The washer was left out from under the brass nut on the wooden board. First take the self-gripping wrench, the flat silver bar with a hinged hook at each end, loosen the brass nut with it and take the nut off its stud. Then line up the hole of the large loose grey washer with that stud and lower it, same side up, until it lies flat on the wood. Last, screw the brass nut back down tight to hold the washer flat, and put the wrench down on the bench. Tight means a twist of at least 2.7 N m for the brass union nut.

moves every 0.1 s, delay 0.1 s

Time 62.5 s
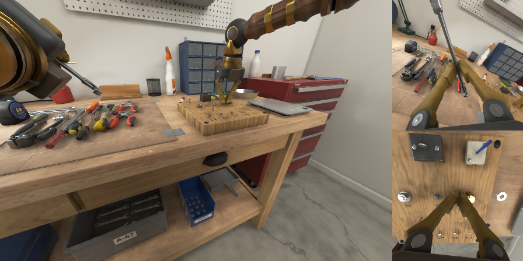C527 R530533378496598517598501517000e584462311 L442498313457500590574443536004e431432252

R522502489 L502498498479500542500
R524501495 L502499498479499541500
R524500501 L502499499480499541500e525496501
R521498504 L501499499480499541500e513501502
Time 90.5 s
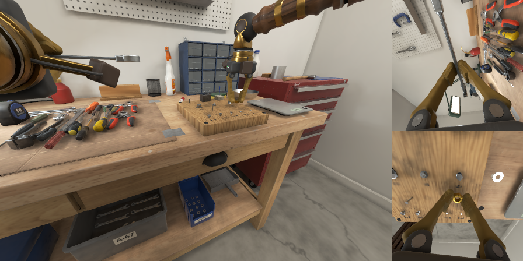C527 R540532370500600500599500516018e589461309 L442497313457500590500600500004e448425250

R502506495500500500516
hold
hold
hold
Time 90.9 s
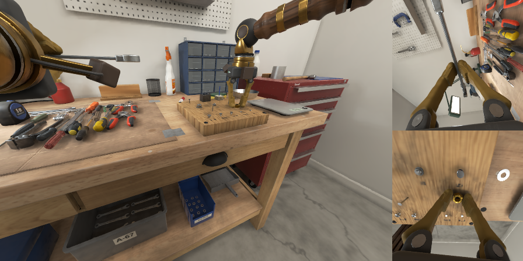C527 R540534369500600500599500516029e589462309 L442497313457500590500600500004e448425250

hold
hold
R503498498
R507488503
R513478510501499500500
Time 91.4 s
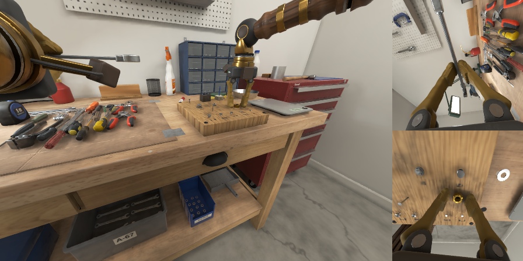C527 R541533370500600500599500516034e590462309 L442497313457500590500600500004e448425250

R522473520
R531476529502498500500
R538487536502498500500
R541499537502498500500
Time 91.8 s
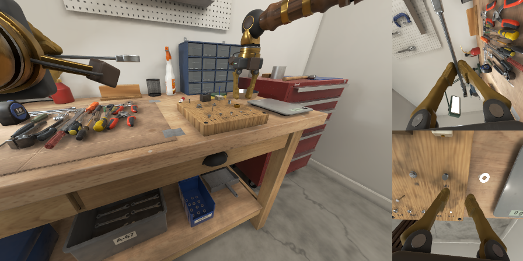C527 R547527377500600501598500518034e589460309 L442497313457500590500600500004e448425250

R537512531
R530521523502498499500
R519524513
R511522504
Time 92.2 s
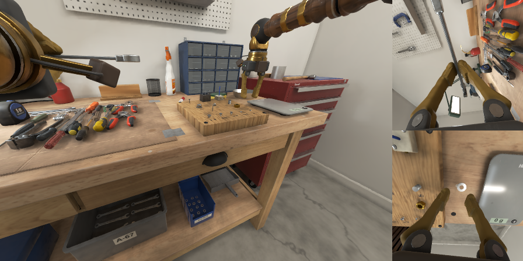C527 R559531389499600502598500520034e583467312 L442497313457500590500600500004e448425250

R505514498501500500500
hold
hold
hold
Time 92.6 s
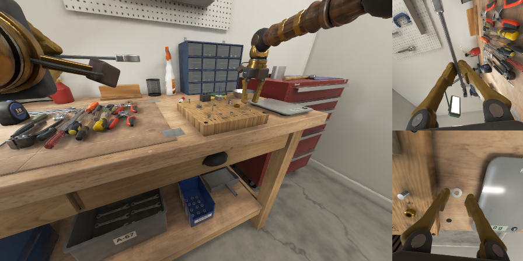C527 R560535390499600503598500520034e582469312 L442497313457500590500600500004e448425250

hold
R502509493500500499497
R502518493500501499500
R502523492
R502520493
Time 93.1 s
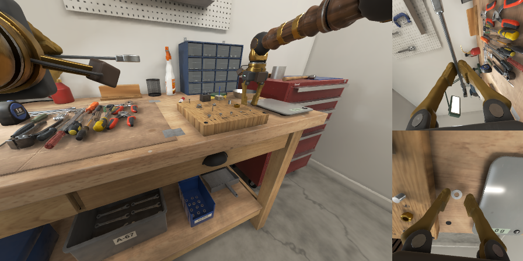C527 R560539390500600502598500520031e582470312 L442497313457500590500600500004e448425250

R502512493
R502505493501500500500
hold
hold
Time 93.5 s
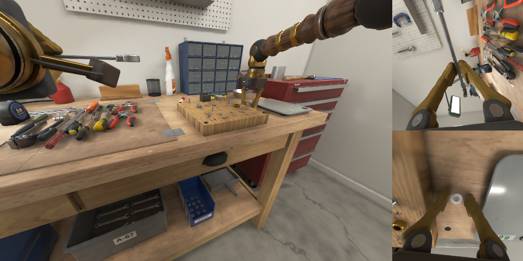C527 R560543390500600503598500519031e582473313 L442497313457499590500600500004e448425250

hold
R501501493500500500490
R501501493500500500490
R501501493500500500490
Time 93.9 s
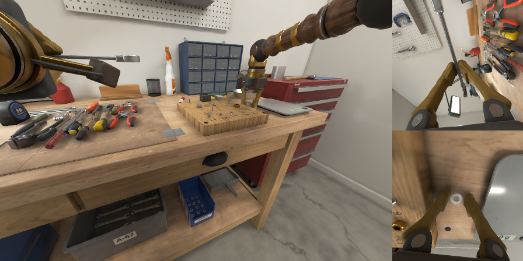C527 R560543390500600503598500519022e582473313 L442497313457499590500600500004e448425250

hold
R501500494500500500497
hold
hold
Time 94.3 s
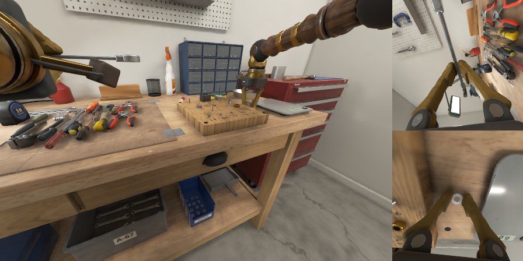C527 R560543390500600503598500519021e582473313 L442497313457499590500600500004e448425250

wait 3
R501498493
R501496493
R501493493
R501490494
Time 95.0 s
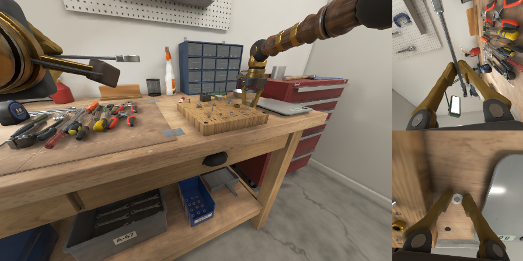C527 R560543390499600503598500519021e582473313 L442497313457500590500600500004e448425250

hold
R501494494
hold
hold
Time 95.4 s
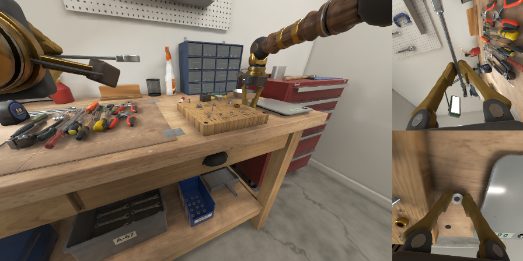C527 R560541390499600503598500519020e582472312 L442497313457500590500600500004e448425250

hold
R501489493
R498479493
R488466490
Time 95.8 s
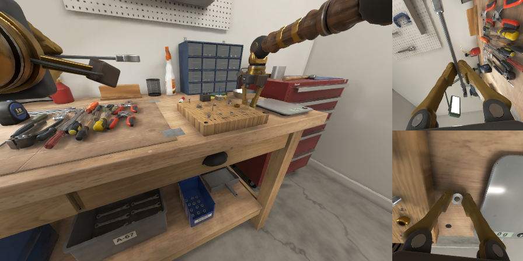C527 R560540389499600503598500519020e582471312 L442497313457500590500600500004e448425250

R476460486
R462463481
R452472478
R452486479
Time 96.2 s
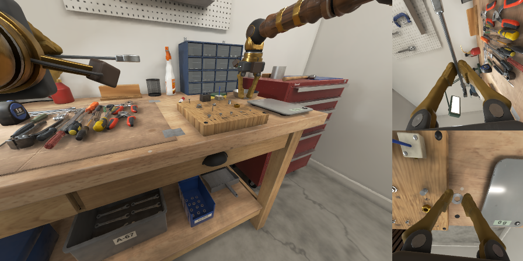C527 R551529387499600503598500519020e582465312 L442497313457499590500600500004e448425250

R458497481
R470506485
R481509489
R491508493
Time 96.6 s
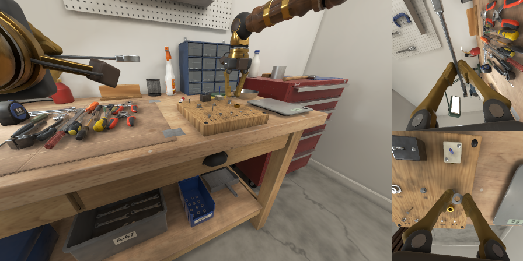C527 R537528382500600503598500519020e578462312 L442497313457500590500600500004e448425250

R498504495
hold
hold
hold
hold
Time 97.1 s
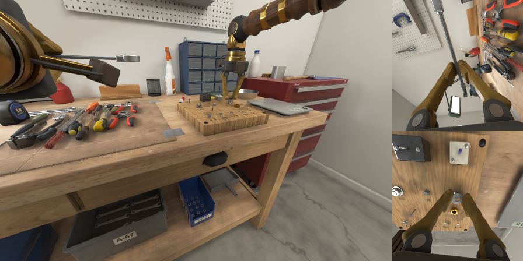C527 R536529382499600503598500519020e578463312 L442497313457500590500600500004e448425250

hold
R501500497
R500501497
R500502497
hold
R501501497
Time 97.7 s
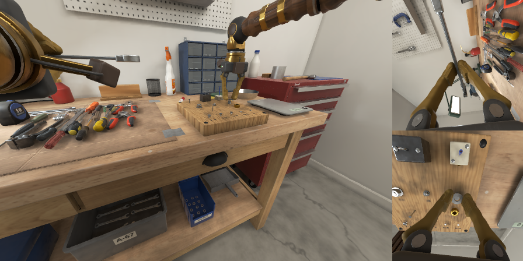C527 R536530382499600503598500519020e577463312 L442497313457500590500600500004e448425250

hold
hold
hold
R501500496
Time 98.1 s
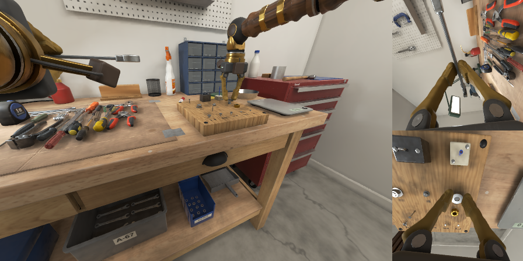C527 R536530382499600503598500519020e577463313 L442497313457500590500600500004e448425250

hold
R502500496
hold
hold
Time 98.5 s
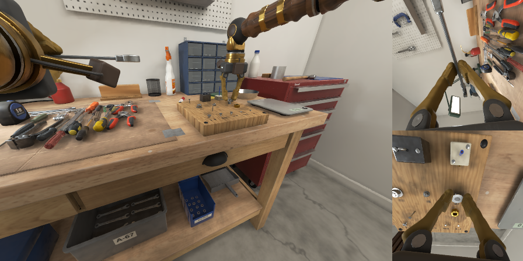C527 R536531382499600503598500519020e577463313 L442497313457500590500600500004e448425250

R503500497
R502500497
hold
hold
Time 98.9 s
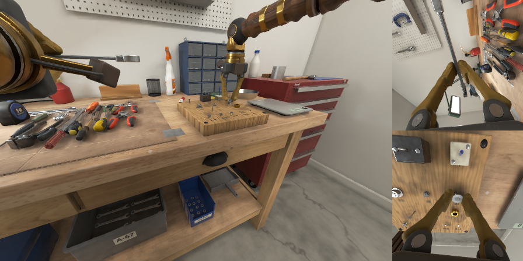C527 R536531382499600503598500519020e577463313 L442497313457500590500600500004e448425250

hold
R502500496
hold
hold
hold
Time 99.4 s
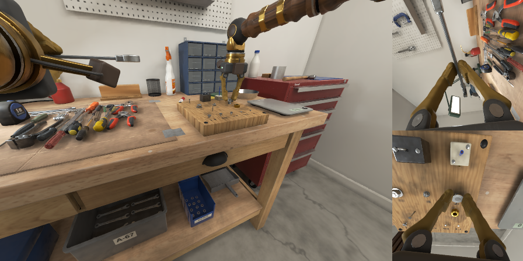C527 R536531382499600503598500519020e577463313 L442497313457500590500600500004e448425250

R502499497
R502498497
hold
R502498498
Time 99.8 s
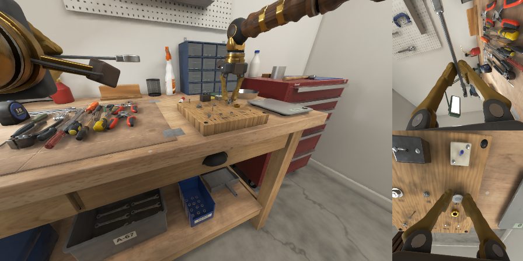C527 R536531382499600503598500519019e577463313 L442497313457500590500600500004e448425250

R502499498
R502500498
hold
hold
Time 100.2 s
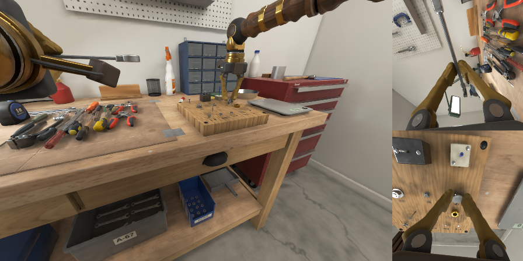C527 R536531382499600503598500519019e576464313 L442497313457500590500600500004e448425250

hold
R502499496 L501499498500500500500
hold
R502497496
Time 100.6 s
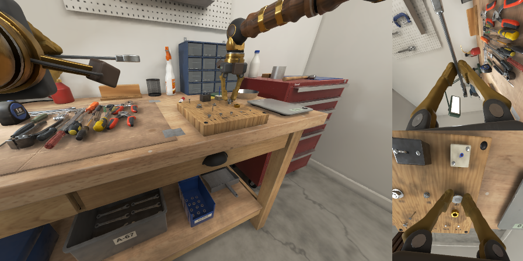C527 R536531383499600503598500519019e576464313 L442497313457500590500600500004e448425250

R502495496
R502493495499500500500
R502493493498500499500
R501494493497500499500
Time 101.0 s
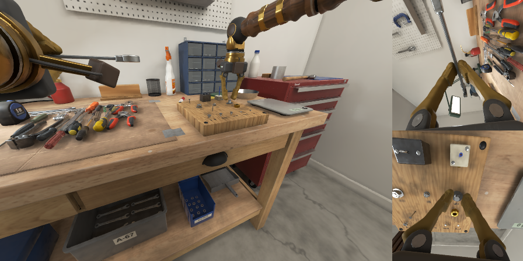C527 R536530382499600503598500519019e576463313 L442497313457500590499600500004e448425250

R502496493
hold
hold
hold
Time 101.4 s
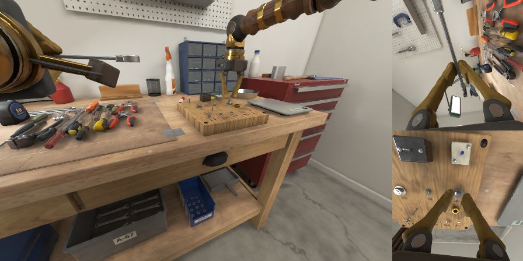C527 R536529381500600500598500519019e575463313 L442497313457500590499600500004e448425250

R502499496500500500481
hold
hold
hold
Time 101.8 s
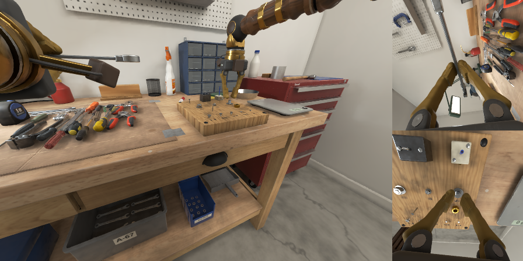C527 R536529381500600500598500520000e575463313 L442497313457500590499600500004e448425250

hold
R502500496
R502502496
R502503496
R502503496
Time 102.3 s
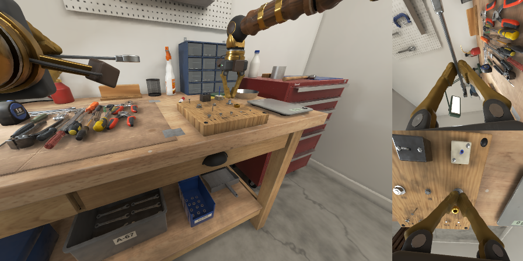C527 R536529382500600500598500520000e575463313 L442497313457500590499600500004e448425250

R502502496
R501501496
R501501496
hold
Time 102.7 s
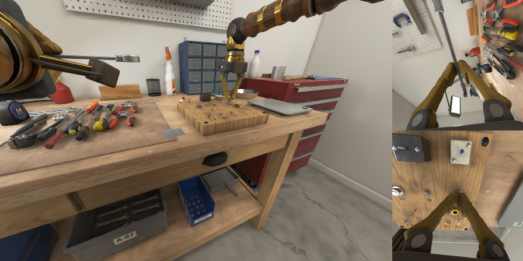C527 R536530382500600500598500520000e575464313 L442497313457500590499600500004e448425250

R501500497
R501500497
hold
R502500496
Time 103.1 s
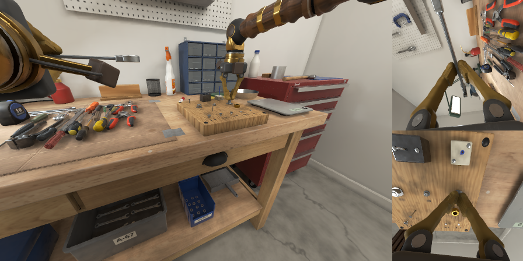C527 R536531382500600500598500520000e575464313 L442497313457500590499600500004e448425250

hold
hold
R502499496
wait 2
R504493489501501500536
R507489482
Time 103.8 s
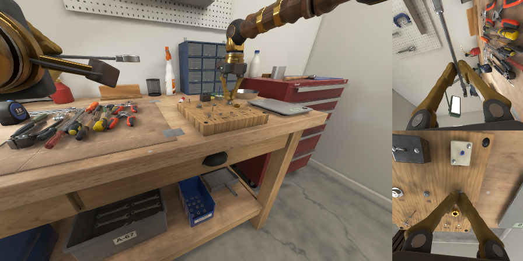C527 R536531382500600500598500520000e575464313 L442497313457500590499600500004e448425250

R511488473501502500500
R512493468500503500500
R511497469
R509500474
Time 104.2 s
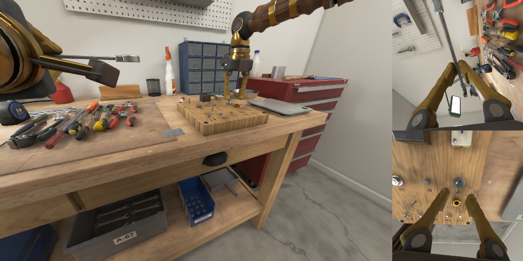C527 R538528374500600501598500517036e584461311 L442497313457500590499600500004e448425250

R506500482
hold
hold
hold
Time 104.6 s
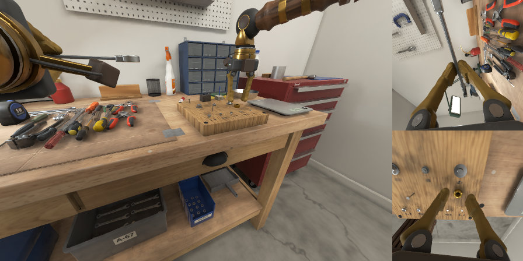C527 R540529369500600500599500516036e590459308 L442497313457500590499600500004e448425250

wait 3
R502506497500502500497
R502512496500504500500
R503515496
R502514496
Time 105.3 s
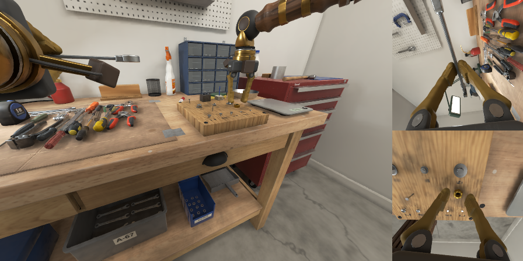C527 R540530369499600500599501515033e590460308 L442497313457500590499600500004e448425250

hold
R501504497
hold
hold
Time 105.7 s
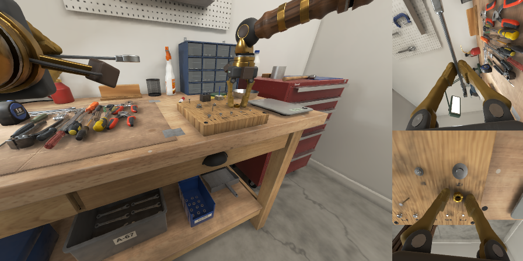C527 R540534369499600500599501513033e590461309 L442497313457500590499600500004e448425250

R502500497500500499480
hold
hold
hold
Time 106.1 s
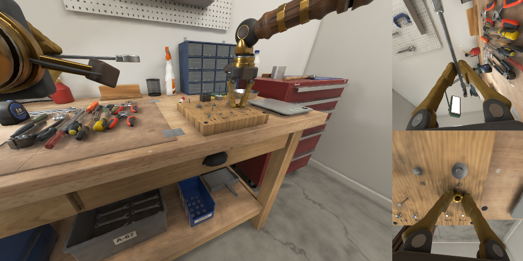C527 R540534369500600500599500513018e590461309 L442497313457500590499600500004e448425250

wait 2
R500497499500500500492
R497487508
R494477517500499500500
R491478526
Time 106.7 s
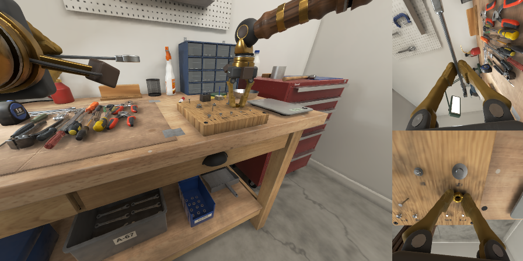C527 R540532370500600500599500513018e587461309 L442497313457500590499600500004e448425250

R490486528
R493498522501499500500
R496505512
R499506503
